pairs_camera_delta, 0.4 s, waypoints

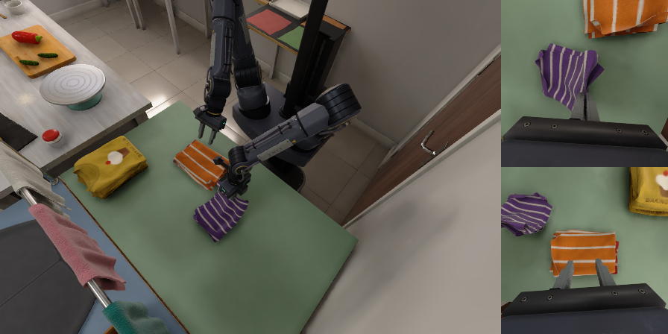R -183 -116 970, -33 73 60, -83 -52 18, 41. L -68 111 905, -16 59 79, 68 -52 53, 3. Base. Camera 1747, 7 -51 -86

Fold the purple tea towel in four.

R: position x=-6 y=+6 z=-3 rotation rx=+4.7 ry=-7.2 rz=-7.5 grip=-3 | L: position x=+1 y=-14 z=-67 rotation rx=+1.9 ry=-3.0 rz=-5.5 grip=-1 | base forward=+0 left=+0 turn_left=+0.0
